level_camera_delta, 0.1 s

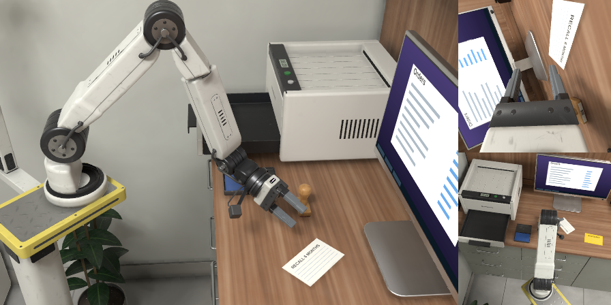R 142 718 831, 73 40 -55, -32 92 24, 46. Camera 811, 0 55 83, 100 0 0

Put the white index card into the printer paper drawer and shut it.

R534515469500509501500
